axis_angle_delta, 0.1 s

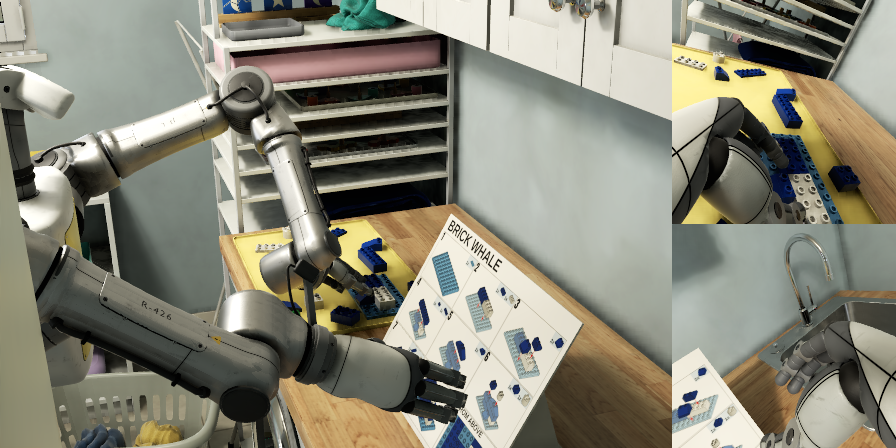R 537 -514 244, 67 47 -57, 57 -82 0, 49, tips 13 18 134, 25 83 135, 7 84 136, -11 84 131. L 645 146 56, 81 1 -59, 2 -100 0, 23, tips 14 -24 134, 17 -79 135, 7 -47 80, -11 -43 71. Base. Camera 220 -1362 796, 22 90 -36, 97 -25 -4

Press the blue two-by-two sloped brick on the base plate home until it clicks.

right position: 0.0 0.0 0.0; gripper: 4.9; thumb: 0.0 0.0 0.0; index: 0.0 0.0 0.0; middle: 0.0 0.0 -0.1; ring: 0.0 0.1 0.0
left position: 0.0 0.4 0.2; rotation: -0.51 0.22 0.83 1.2; gripper: 2.7; thumb: 0.0 0.3 0.0; index: 0.0 -0.1 0.0; middle: 0.0 0.0 0.0; ring: 0.0 0.0 0.0
